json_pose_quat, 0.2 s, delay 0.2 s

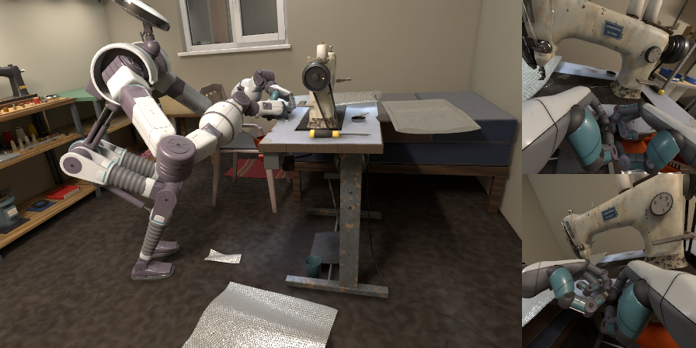R 725 -64 760, 34 70 -63, 94 -30 17, 4, tips 24 41 133, 27 75 135, 8 55 93. L 736 -61 774, -26 -67 -70, -95 32 4, 7, tips 24 -39 133, 26 -77 135, 9 -55 79. Base. Camera 522 -1602 1132, 6 92 -39, 99 -10 -8
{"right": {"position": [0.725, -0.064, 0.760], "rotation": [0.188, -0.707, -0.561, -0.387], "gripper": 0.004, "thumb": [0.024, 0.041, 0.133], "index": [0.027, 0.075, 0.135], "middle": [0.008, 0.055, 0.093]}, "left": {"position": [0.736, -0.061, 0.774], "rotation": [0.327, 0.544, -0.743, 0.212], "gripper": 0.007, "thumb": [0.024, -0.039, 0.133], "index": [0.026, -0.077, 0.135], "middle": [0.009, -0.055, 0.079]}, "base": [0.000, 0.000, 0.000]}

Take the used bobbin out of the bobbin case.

{"right": {"position": [0.727, -0.064, 0.760], "rotation": [0.188, -0.707, -0.562, -0.387], "thumb": [0.024, 0.042, 0.133], "index": [0.026, 0.074, 0.135]}, "left": {"rotation": [0.327, 0.544, -0.744, 0.212], "gripper": 0.000, "thumb": [0.026, -0.048, 0.130], "index": [0.028, -0.068, 0.130]}}
